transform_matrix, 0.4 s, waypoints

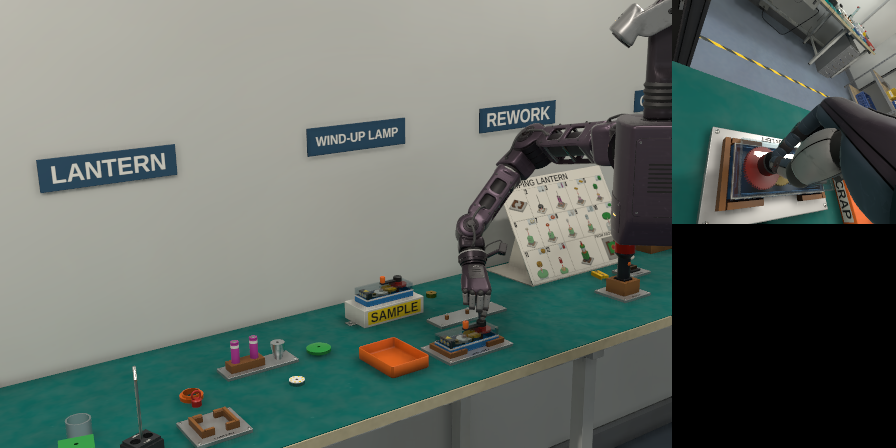R 374 -182 69, 0 0 -100, -23 97 0, 0, tips 13 35 103, 14 43 104, 5 38 53, -8 35 48, -18 35 43. Base. Camera 289 1548 737, 23 -94 -25, -97 -23 -3
matrix: -0.972 -0.235 0.004 0.374 -0.235 0.972 0.003 -0.182 -0.004 0.002 -1.000 0.069; gripper: 0.000; thumb: 0.013 0.035 0.103; index: 0.014 0.043 0.104; middle: 0.005 0.038 0.053; ring: -0.008 0.035 0.048; little: -0.018 0.035 0.043
base: 0.000 0.000 0.000

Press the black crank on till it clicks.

matrix: -0.972 -0.234 0.004 0.374 -0.234 0.972 0.003 -0.182 -0.005 0.002 -1.000 0.075; thumb: 0.015 0.046 0.099; index: 0.016 0.034 0.100; ring: -0.008 0.036 0.047; little: -0.018 0.034 0.044
base: 0.000 -0.001 -0.001
